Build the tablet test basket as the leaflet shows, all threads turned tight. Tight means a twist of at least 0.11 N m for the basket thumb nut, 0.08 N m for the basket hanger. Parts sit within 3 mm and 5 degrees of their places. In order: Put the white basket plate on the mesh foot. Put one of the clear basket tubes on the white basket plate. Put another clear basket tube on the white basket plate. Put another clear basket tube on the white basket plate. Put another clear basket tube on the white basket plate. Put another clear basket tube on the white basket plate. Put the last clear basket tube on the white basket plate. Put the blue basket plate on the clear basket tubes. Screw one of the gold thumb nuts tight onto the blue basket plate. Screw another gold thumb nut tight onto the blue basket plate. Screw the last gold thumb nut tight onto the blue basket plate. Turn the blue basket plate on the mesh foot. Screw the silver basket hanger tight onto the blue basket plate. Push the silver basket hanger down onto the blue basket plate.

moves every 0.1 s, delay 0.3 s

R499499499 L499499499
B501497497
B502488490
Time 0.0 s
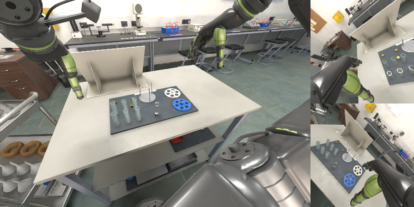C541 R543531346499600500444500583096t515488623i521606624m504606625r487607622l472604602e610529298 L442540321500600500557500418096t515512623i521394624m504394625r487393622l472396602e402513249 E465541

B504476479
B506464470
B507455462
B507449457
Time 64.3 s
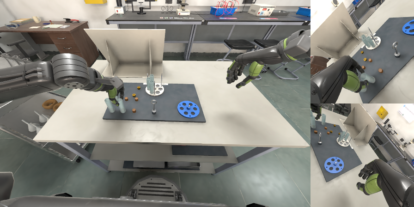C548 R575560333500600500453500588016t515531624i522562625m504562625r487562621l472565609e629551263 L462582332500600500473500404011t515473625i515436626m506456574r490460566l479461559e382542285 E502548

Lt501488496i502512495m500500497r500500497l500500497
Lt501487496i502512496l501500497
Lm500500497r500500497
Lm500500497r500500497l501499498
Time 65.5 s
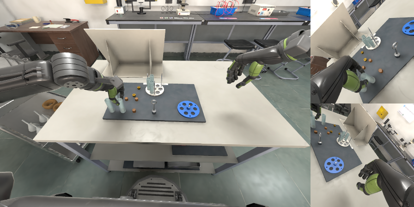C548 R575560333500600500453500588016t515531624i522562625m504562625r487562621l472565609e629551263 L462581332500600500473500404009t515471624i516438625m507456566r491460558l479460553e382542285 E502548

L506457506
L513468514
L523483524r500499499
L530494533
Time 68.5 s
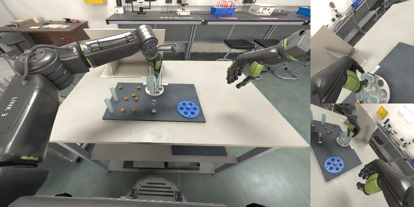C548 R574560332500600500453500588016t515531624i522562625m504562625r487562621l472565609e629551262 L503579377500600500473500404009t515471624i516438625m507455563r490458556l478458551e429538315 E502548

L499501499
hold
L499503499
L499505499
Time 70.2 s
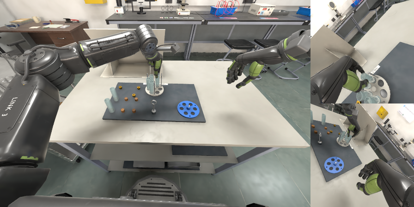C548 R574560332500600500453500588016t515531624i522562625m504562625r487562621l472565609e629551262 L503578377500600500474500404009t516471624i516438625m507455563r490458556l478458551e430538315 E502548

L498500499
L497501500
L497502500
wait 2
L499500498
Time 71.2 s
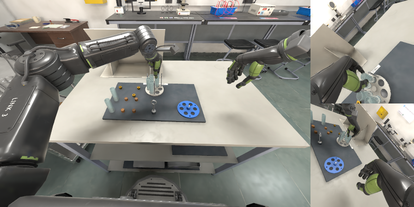C548 R574560332500600500453500588016t515531624i522562625m504562625r487562621l472565609e629551262 L502579377500600500473500404009t516471624i516438625m507455563r490458556l478458551e429538315 E502548

hold
L498500499
L498502498
L499504499
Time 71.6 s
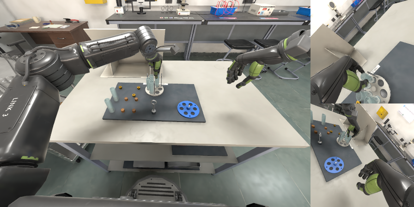C548 R574560332500600500453500588016t515531624i522562625m504562625r487562621l472565609e629551262 L503579377500600500473500404009t516471624i516438625m507455563r490458556l478458551e429538315 E502548

L499504499
hold
hold
hold
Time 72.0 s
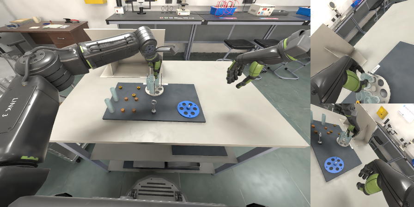C548 R574560332500600500453500588016t515531624i522562625m504562625r487562621l472565609e629551263 L502580377500600500473501404009t516471624i516438625m507455563r490458556l478458551e429539315 E502548

L498501500
L498498500
L499496499
L499494499
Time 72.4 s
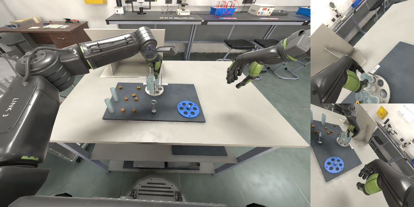C548 R574560333500600500453500588016t515531624i522562625m504562625r487562621l472565609e629551263 L503580377500600501473501404009t516471624i516438625m507455563r490458556l478458551e429539315 E502548

hold
hold
hold
L499498499
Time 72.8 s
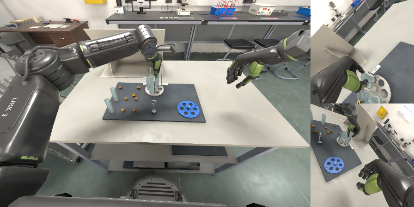C548 R574560332500600500453500588016t515531624i522562625m504562625r487562621l472565609e629551262 L502578377500600500474500404009t515471624i516438625m507455563r490458556l478458551e429538315 E502548

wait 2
L499500500
L499502501
hold
L499501500
L499500499
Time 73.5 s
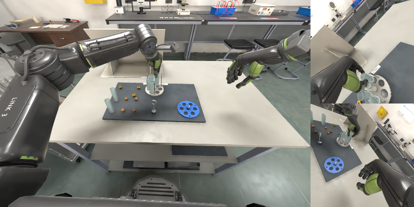C548 R574560332500600500453500588016t515531624i522562625m504562625r487562621l472565609e629551262 L502578377500600500474500404009t515471624i516438625m507455563r490458556l478458551e429538315 E502548

L499500498
hold
L500500499
L500500500
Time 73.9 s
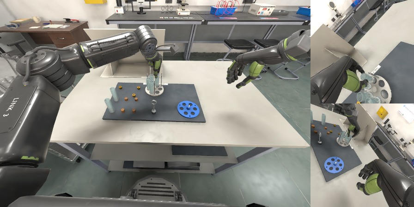C548 R574560332500600500453500588016t515531624i522562625m504562625r487562621l472565609e629551262 L502579378500600500473500404009t515471624i516438625m507455563r490458556l478458551e429539315 E502548

L499500500
hold
L497501499
L498502499
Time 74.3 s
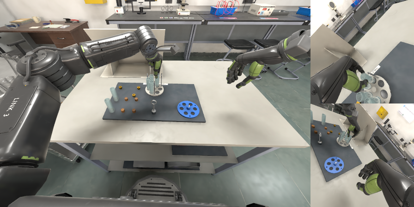C548 R574560332500600500453500588016t515531624i522562625m504562625r487562621l472565609e629551262 L503579378500600500473500404009t515471624i516438625m507455563r490458556l478458551e430539315 E502548

L499504499
L500504499
L499504499
hold
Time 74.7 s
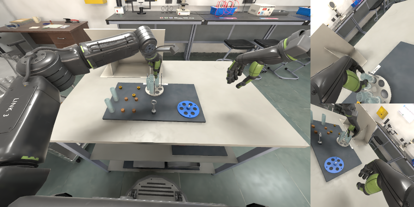C548 R574560332500600500453500588016t515531624i522562625m504562625r487562621l472565609e629551263 L502579378500600500473500404009t515471624i516438625m507455563r490458556l478458551e429539315 E502548

hold
L499501499
L499498499
L499496499
L499494499e501494499
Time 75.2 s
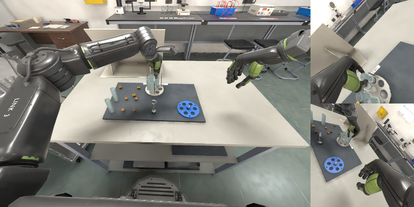C548 R574560333500600500453500588016t515531624i522562625m504562625r487562621l472565609e629551263 L503580378501600501473501404009t515471624i516438625m507455563r490458556l478458551e429539316 E502548

L499494499
hold
hold
hold
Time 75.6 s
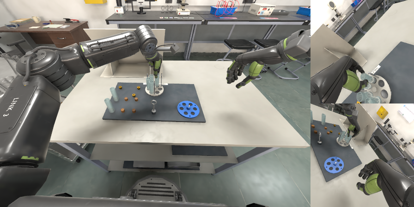C548 R574560332500600500453500588016t515531624i522562625m504562625r487562621l472565609e629551262 L503579378500600500473500404009t515471624i516438625m507455563r490458556l478458551e430538315 E502548

L500500499
L500502498
L500502497
L499501498
hold
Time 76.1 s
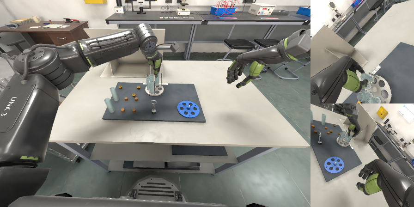C548 R574560332500600500453500588016t515531624i522562625m504562625r487562621l472565609e629551262 L503578378500600500473500404009t515471624i516438625m507455563r490458556l478458551e430537315 E502548

L498500499
L499499499
L500499499
L500499499
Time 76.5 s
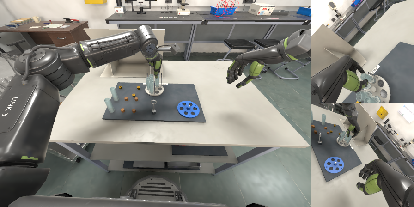C548 R574560332500600500453500588016t515531624i522562625m504562625r487562621l472565609e629551263 L503579377500600500473500404009t515471624i516438625m507455563r490458556l478458551e430538315 E502548

L499500500
L498500499
hold
L498501498
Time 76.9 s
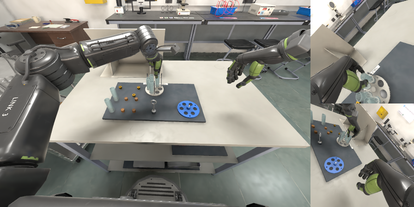C548 R574560332500600500453500588016t515531624i522562625m504562625r487562621l472565609e629551262 L503579377500600500473500404009t515471624i516438625m507455563r490458556l478458551e430538315 E502548

L499503499
hold
L500500499
Lt502488497
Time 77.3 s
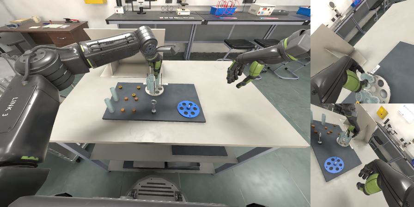C548 R574560332500600500453500588016t515531624i522562625m504562625r487562621l472565609e629551262 L503580377500600500473500404009t515471624i516438625m507455563r490458556l478458551e429538315 E502548

hold
Lt502491498i501509497
Lt500497499i500503499
Lt499501500i500499500
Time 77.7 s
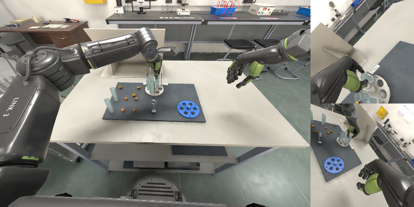C548 R574560332500600500453500588016t515531624i522562625m504562625r487562621l472565609e629551263 L503580377500600500473500404009t515471624i516438625m507455563r490458556l478458551e430538315 E502548

Lt499503500i500497500
Lt499505500i500495500
Lt500505500i500493500m500502503r500500503l501502502
Lt500502500i500495500m500502507r500501504l501503503
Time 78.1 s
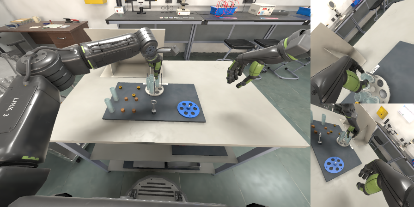C548 R574560332500600500453500588016t515531624i522562625m504562625r487562621l472565609e629551263 L503581377500600500473500404011t516472624i516437625m507455563r490458556l478458551e430538315 E502548

Lm500501509r500500505l500502505
Lr500500504
Lm500499504r500500503l500500502
L499498499l501500502
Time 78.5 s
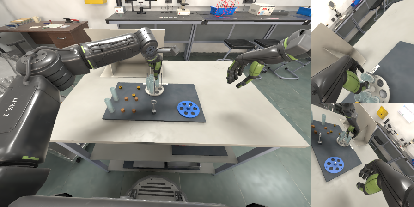C548 R574560332500600500453500588016t515531624i522562625m504562625r487562621l472565609e629551262 L503581377500600500473500404018t515477624i516430625m507457566r490458559l479460553e430538315 E502548

L499491499m500500502r500500502
L499482499l500500502
L499472499l500500502
L496467498500502500500t500501500i500499500r500501501
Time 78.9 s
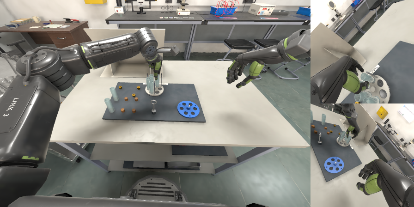C548 R574560332500600500453500588016t515531624i522562625m504562625r487562621l472565609e629551262 L503580377500600500473500404018t515477625i516430625m507456573r490458563l479461557e430538315 E502548

L480477490500509500500
L463491482500517500500r500501501e454502487
L453500478500522500500r500501501e446508483
L453500477500523500500
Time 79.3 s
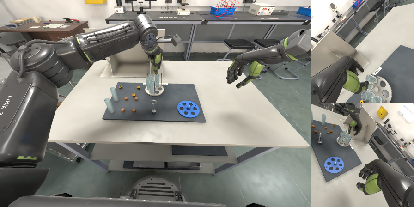C548 R574560332500600500453500588016t515531624i522562625m504562625r487562621l472565609e629551262 L503570377500600500472500404018t515477625i516429625m507457574r490458565l479461559e430534314 E502548

L455500477500523500500
L455501478499523500500
L455501478499523500500
L454501477499522500500
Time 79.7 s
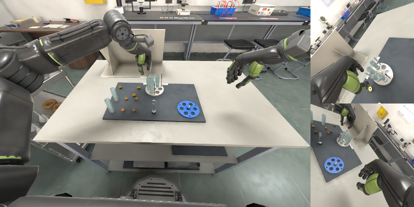C548 R574560332500600500453500588016t515531624i522562625m504562625r487562621l472565609e629551263 L486569369500600501446500416019t515477624i516429625m507457574r490460566l479461559e410537308 E502548

L454500477499522500500
L456501478499522500500
L462507481500520500500e480507479
Re500498499 L471512485500515500500
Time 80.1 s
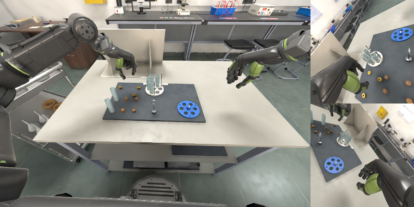C548 R575560332500600500453500588016t515531624i522562625m504562625r487562621l472565609e629551262 L467569359500600500421500438019t515477624i516429625m507457574r490460566l479461559e393543298 E502548

L483509491499508500500
L495502496499503500500
hold
L501499500
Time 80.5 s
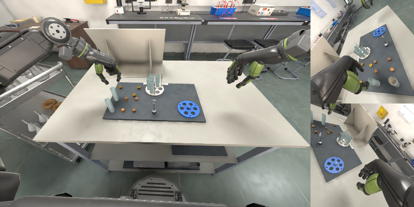C548 R575560333500600500453500588016t515531624i522562625m504562625r487562621l472565609e629550263 L451572352500600501407501462019t515477624i516429625m507457574r490460566l479461559e384547288 E502548

L500500500
L500507499
L500515499
L500519499
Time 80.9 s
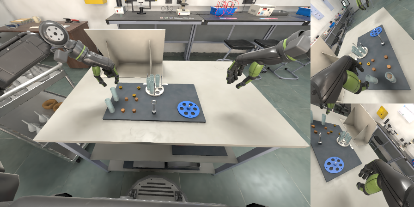C548 R575560333500600500453500588016t515531624i522562625m504562625r487562621l472565609e629550262 L449573351500600500406500465019t515477624i516429625m507457574r490460566l479461559e384547288 E502548

L501518499t500495500i500505500
L501511499
L500502499t500495500
Lt500495500i500505500
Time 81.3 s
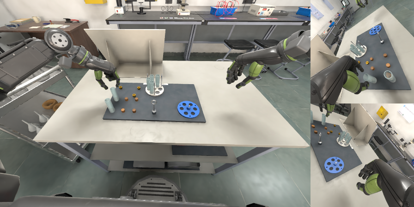C548 R575560333500600500453500588016t515531624i522562625m504562625r487562621l472565609e629550262 L449579351500600500406500465019t515477624i516429625m507457574r490460566l479461559e383550287 E502548

Lt500496500i500505500
Lt500496500i500505500
Lt500497499i500503499
Lt500492498i500507498m500500498r500500498l500500498
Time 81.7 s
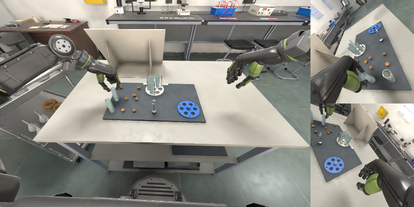C548 R575560333500600500453500588016t515531624i522562625m504562625r487562621l472565609e629550262 L450582351500600500406500465011t515472625i516434626m507457574r490460566l479461559e383551287 E502548

Lt500488496i501511496m500500497r500500497l501500497
Lm500500497r500500497
Lt501488497i502512497m500500497r500500497l501499497
Lm500500497r500500497
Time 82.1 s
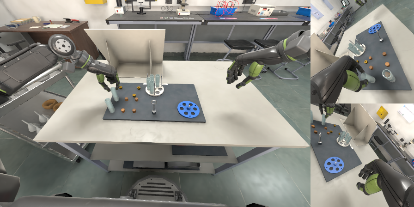C548 R575560333500600500453500588016t515531624i522562625m504562625r487562621l472565609e629550262 L450582351500600500406500465009t515471625i515436626m507456574r490460565l479461559e383551287 E502548

Li502512497m500500497r500500497l500500498
Lm500500497r500500497l500500498
hold
L500496499m500500497r500499497l500499498
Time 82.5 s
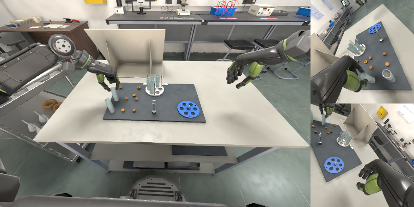C548 R575560333500600500453500588016t515531624i522562625m504562625r487562621l472565609e629550262 L450582351500600500406500465008t515470624i515436626m507456570r490460561l479460555e383551287 E502548

L500478499
L500458500m500500497
L500448500r499499499l500499499
L501449500
